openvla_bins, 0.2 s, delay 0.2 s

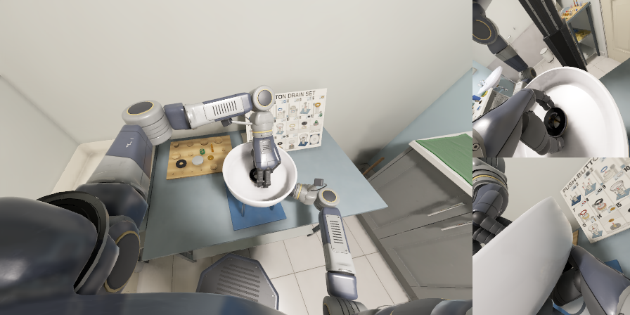R 79 100 590, -97 25 -2, -21 -77 61, 13, tips 15 28 124, 15 67 125, 7 46 63, -10 43 56, -22 42 51. L 74 55 533, 0 62 79, -20 -77 60, 63, tips 13 -9 124, 24 -86 125, 6 -86 124, -10 -43 57, -21 -42 52. Base. Head 13 52. Camera 663, 0 -62 -79

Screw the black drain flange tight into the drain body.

127 128 128 128 128 128 1 128 128 128 128 128 128 128 128 128 128 128 128 128 128 128 127 128 128 129 76 63 191 129 127 128 128 129 128 128 127 128 128 129 130 128 128 128 128 128 128 128 128
